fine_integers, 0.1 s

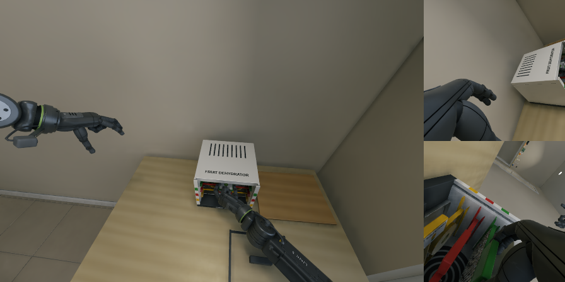R 471 -72 163, 99 -6 -15, 8 99 9, 50, tips 13 5 105, 21 71 105, 5 65 105, -9 36 47, -18 35 43. L 482 297 422, 14 -15 -98, -68 70 -21, 77, tips 13 6 104, 20 -84 105, 5 -84 105, -8 -33 55, -18 -33 50. Base. Camera 136 -2 719, 74 -3 -67, -4 -100 0
47110,-7225,16254,1289,17209,185,5031,1268,547,10473,2095,7140,10518,527,6537,10454,-867,3590,4689,-1835,3497,4312,48233,29694,42174,-11398,28300,-3034,7670,1301,562,10449,1985,-8354,10530,540,-8382,10540,-797,-3343,5536,-1795,-3259,4975,0,0,0

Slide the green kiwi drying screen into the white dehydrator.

47615,-7298,16244,1292,17212,180,3564,1319,1568,10446,1992,6345,10551,535,6499,10456,-876,3607,4650,-1804,3498,4323,48192,29718,42186,-11402,28302,-3034,7666,1316,619,10406,1980,-8428,10530,542,-8416,10542,-802,-3373,5477,-1799,-3286,4971,-3,-5,-3
